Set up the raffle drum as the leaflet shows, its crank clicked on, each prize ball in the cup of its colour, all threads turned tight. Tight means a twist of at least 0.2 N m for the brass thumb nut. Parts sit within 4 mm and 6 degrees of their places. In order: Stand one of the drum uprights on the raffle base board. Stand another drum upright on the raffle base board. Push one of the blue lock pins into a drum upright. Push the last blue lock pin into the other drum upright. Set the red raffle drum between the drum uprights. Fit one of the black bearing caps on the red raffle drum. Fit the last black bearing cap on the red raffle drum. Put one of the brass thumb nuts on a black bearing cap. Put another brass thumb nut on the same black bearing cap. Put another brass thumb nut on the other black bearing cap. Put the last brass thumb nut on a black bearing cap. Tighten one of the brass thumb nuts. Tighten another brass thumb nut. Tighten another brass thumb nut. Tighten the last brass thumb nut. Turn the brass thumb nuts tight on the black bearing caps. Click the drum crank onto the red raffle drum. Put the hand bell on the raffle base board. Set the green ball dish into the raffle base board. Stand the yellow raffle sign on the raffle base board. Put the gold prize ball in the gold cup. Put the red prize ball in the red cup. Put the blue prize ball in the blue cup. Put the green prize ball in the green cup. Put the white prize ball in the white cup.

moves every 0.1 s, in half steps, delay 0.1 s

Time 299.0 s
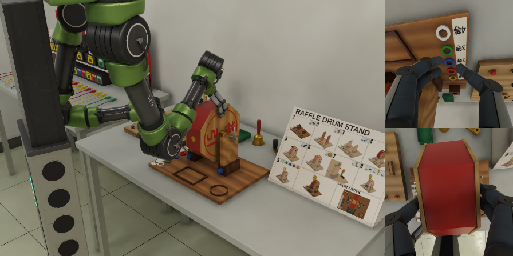C524 R514653637526594523569499428078t500452645i512548646m488548646e470641547 L465697645530594516450501587023t500521645i512481646m488480646e371642614

hold
R500494498500500500500
hold
hold
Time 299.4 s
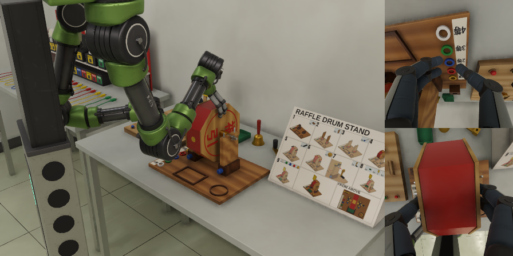C524 R513653637526594523569499428078t500452644i512548646m488548646e470641547 L465697645530594516450501587023t500521645i512481646m488480646e371642614

hold
hold
R498500498t500530495i500475498m500475498 L497498520500496504500t500508500i500491500m500492500
Rt500503500i500498500m500498500 L497498546498490506500t500517500i500482500m500483500
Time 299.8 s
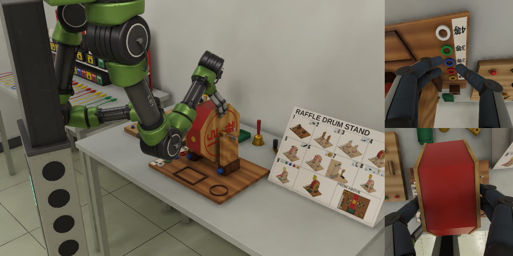C524 R514653637526594523569499428079t500452645i512548646m488548646e470641547 L465697645530594516450501587023t500521645i512481646m488480646e371642614

Rt500499500i500501500m500501500 L499500580497482512500t500524500i500475500m500476500
Rt500498500i500502500m500502500 L499500602495478514500t500527500i500473500m500473500
Rt500497500i500503500m500503500 L498500618495476518500t500522500i500477500m500477500
R498496496t500493500i500506500m500506500 L494500627493474518500m500486500
